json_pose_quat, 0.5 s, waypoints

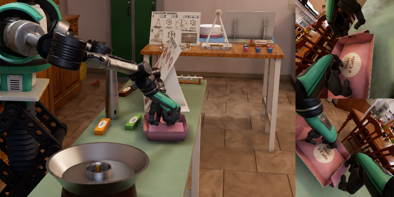R 499 -199 907, -9 -9 -99, 97 23 -11, 15, tips 17 26 106, 17 69 108, 6 44 74, -10 40 66, -22 39 60. L 527 -64 848, 0 -1 -100, -64 77 0, 27, tips 16 -17 107, 16 -76 107, 6 -43 74, -10 -40 66, -21 -39 60. Camera 351 -1726 1454, 6 96 -28, 100 -6 0
{"right": {"position": [0.499, -0.199, 0.907], "rotation": [0.008, -0.618, -0.784, 0.062], "gripper": 0.015, "thumb": [0.017, 0.026, 0.106], "index": [0.017, 0.069, 0.108], "middle": [0.006, 0.044, 0.074], "ring": [-0.010, 0.040, 0.066], "little": [-0.022, 0.039, 0.060]}, "left": {"position": [0.527, -0.064, 0.848], "rotation": [0.003, 0.342, -0.940, 0.004], "gripper": 0.027, "thumb": [0.016, -0.017, 0.107], "index": [0.016, -0.076, 0.107], "middle": [0.006, -0.043, 0.074], "ring": [-0.010, -0.040, 0.066], "little": [-0.021, -0.039, 0.060]}}

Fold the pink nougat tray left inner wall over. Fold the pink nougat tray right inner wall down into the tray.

{"right": {"position": [0.501, -0.194, 0.892], "rotation": [0.004, -0.536, -0.841, 0.075], "gripper": 0.021, "thumb": [0.017, 0.023, 0.106], "index": [0.016, 0.073, 0.108], "little": [-0.021, 0.039, 0.059]}, "left": {"position": [0.526, -0.063, 0.835], "rotation": [0.005, 0.341, -0.940, 0.002], "gripper": 0.028, "thumb": [0.018, -0.017, 0.107], "index": [0.016, -0.076, 0.108]}}
